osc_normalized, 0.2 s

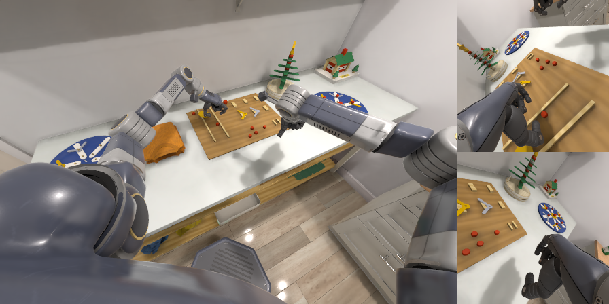R 603 -39 132, 0 0 -100, 94 -35 0, 26, tips 16 18 107, 16 75 108, 6 44 74, -10 40 66, -22 39 60. L 655 296 76, 0 0 -100, -55 83 0, 26, tips 16 -19 107, 17 -75 107, 6 -44 74, -10 -40 66, -22 -39 59. Base. Head 20 53. Camera 105 26 585, 56 20 -80, 34 -94 0

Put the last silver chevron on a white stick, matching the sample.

[0.000, 0.000, 0.000, 0.000, 0.000, 0.000, 0.47, 0.000, 0.000, 0.000, 0.000, 0.000, 0.000, 0.000, 0.000, 0.000, 0.000, 0.000, 0.000, 0.000, 0.000, 0.000, 0.000, 0.000, 0.000, 0.000, 0.000, 0.000, 0.46, 0.000, 0.000, 0.000, 0.000, 0.000, 0.000, 0.000, 0.000, 0.000, 0.000, 0.000, 0.000, 0.000, 0.000, 0.000, 0.273, -0.273, 0.002, 0.000, 0.000]
